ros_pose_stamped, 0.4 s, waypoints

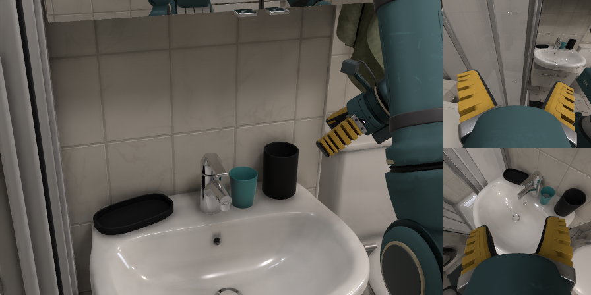R -27 -621 1110, 61 -44 -66, -59 -81 -1, 74. L 502 104 1144, 15 -97 -18, -98 -12 -14, 87. Camera 444 229 1564, -27 -85 -45, -96 29 1
right_pose: {position: {x: -0.0267, y: -0.6213, z: 1.1101}, orientation: {x: 0.866, y: -0.283, z: 0.393, w: 0.125}}
right_gripper: {position: 0.0743}
left_pose: {position: {x: 0.5023, y: 0.1043, z: 1.1445}, orientation: {x: 0.545, y: -0.541, z: 0.514, w: 0.382}}
left_gripper: {position: 0.0870}

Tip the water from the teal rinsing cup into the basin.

right_pose: {position: {x: -0.0104, y: -0.6916, z: 1.0354}, orientation: {x: 0.823, y: -0.392, z: 0.372, w: 0.178}}
right_gripper: {position: 0.0603}
left_pose: {position: {x: 0.5022, y: 0.1036, z: 1.1446}, orientation: {x: 0.545, y: -0.541, z: 0.514, w: 0.382}}
